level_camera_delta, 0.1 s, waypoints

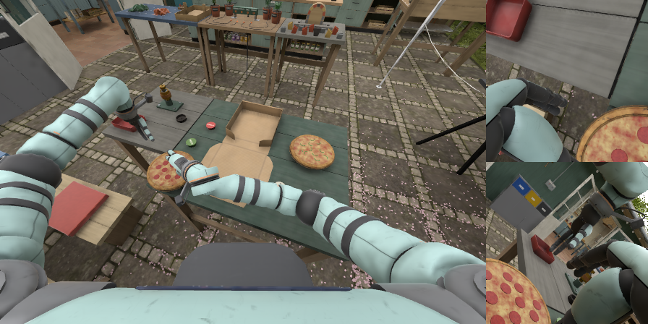R -227 467 314, -36 87 35, -62 -50 61, 81, tips 13 -10 103, 18 89 104, 3 90 105. L -372 467 456, 36 86 -35, 62 -50 -60, 81, tips 13 10 103, 18 -89 104, 3 -90 105. Base. Camera 621, 0 81 59, 100 0 0

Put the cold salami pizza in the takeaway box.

R500520500500500500500t500500500 L500530500500500500500t500500500i500500500m500500500 B501500499
